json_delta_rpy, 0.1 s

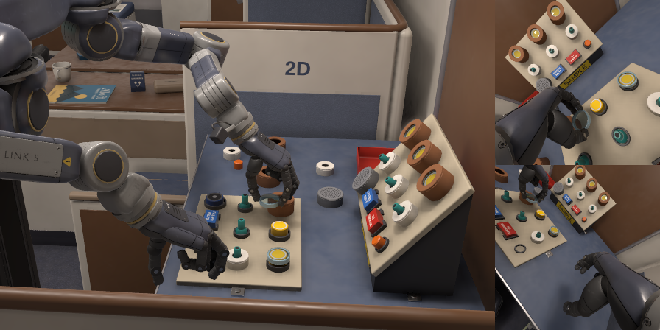R 341 -251 132, 0 0 -100, 94 34 0, 68, tips 15 5 124, 24 88 126, 6 88 126, -10 40 66, -22 39 59. L 459 81 79, -1 0 -100, -99 12 1, 36, tips 15 -21 124, 24 -71 126, 6 -72 125, -10 -42 56, -22 -42 51. Base. Camera 489 -989 699, -6 89 -46, 100 7 0

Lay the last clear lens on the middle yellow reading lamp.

{"right": {"position": {"x": 0.0, "y": -0.4, "z": -0.1}}, "left": {"position": {"x": 6.5, "y": -11.7, "z": -2.5}, "rotation": {"roll": 0.0, "pitch": 0.2, "yaw": 1.8}, "grip": 0.22}}
